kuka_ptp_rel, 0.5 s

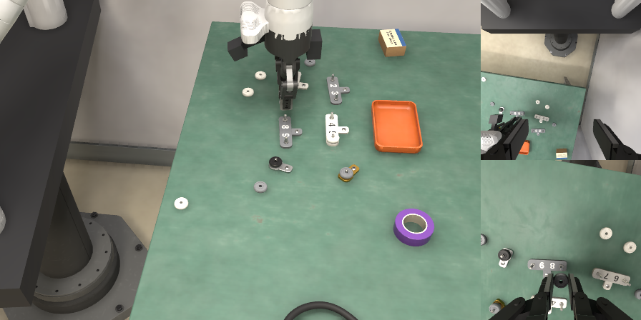R joints 40 53 64 69 -46 83 -163, 626 -204 72, 0 0 -100, 0 100 0, 21. L joints 39 31 0 41 0 108 141, 460 1 323, 0 0 -100, 0 100 0, 85. Camera 543 -953 730, 0 67 -74, 100 -3 -3

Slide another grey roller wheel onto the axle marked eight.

R: PTP_REL {A1 0.08, A2 1.33, A3 -0.92, A4 1.99, A5 -0.94, A6 -2.69, A7 0.94}
R: GRIP(11.7)
